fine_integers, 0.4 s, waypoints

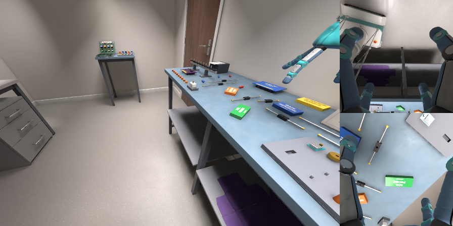R 474 -393 168, 0 0 -100, -3 100 0, 126, tips 0 -73 123, 96 0 109, 0 72 123, -96 0 109. L 297 456 199, 5 -17 -98, 48 87 -13, 116, tips 0 65 123, 65 0 123, 0 -65 123, -65 0 123. Base. Head 0 34. Camera 165 0 268, 82 0 -57, 0 -100 0
47414,-39341,16785,-443,31384,-59,12610,0,-7264,12318,9619,0,10863,0,7238,12328,-9619,0,10863,29714,45594,19905,7549,29469,-2365,11649,0,6518,12309,6470,0,12309,0,-6471,12331,-6471,0,12290,0,0,0,21,6000

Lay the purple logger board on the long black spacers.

47333,-39330,16836,-439,31392,-75,12610,0,-7253,12323,9628,0,10881,0,7235,12329,-9629,0,10880,29682,45581,19876,7599,29477,-2304,11585,0,6521,12309,6432,0,12258,0,-6438,12242,-6506,0,12282,13255,207,898,29,6000
